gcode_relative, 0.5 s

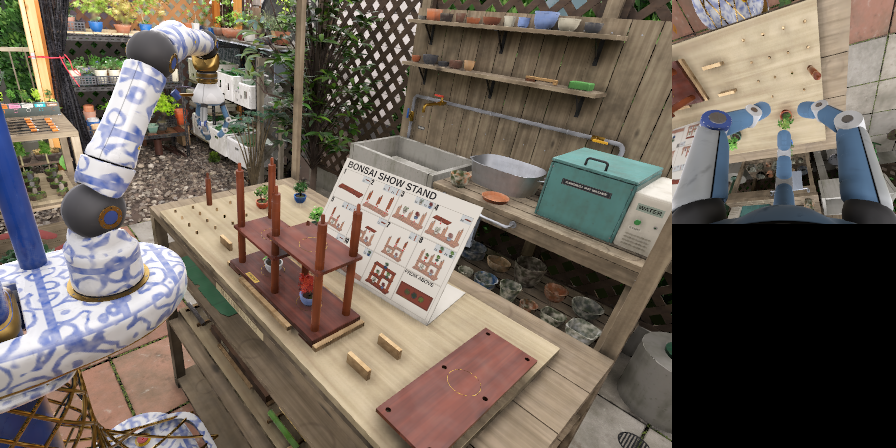R 451 318 294, 0 -2 -100, 69 72 -1, 36, tips 0 -26 146, 23 13 146, -23 13 147. Base. Camera -54 -847 640, 60 66 -46, 77 -64 8

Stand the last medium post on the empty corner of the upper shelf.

G91 G1 X9.2 Y64.6 Z-105.4 A0.0 B-0.2 C-0.7 S36.6
